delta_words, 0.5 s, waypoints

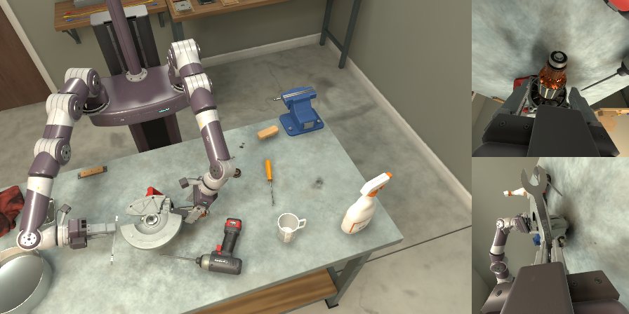R -430 988 499, 90 32 28, -29 95 -14, 10. L -192 1025 591, -55 82 -14, 10 -10 -99, 80. Base. Camera 2007, -3 78 62, 100 3 0

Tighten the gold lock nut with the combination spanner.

R right 0 tipaway 0 close 10 L left 24 down 36 near 6 tipaway 0 B500500500
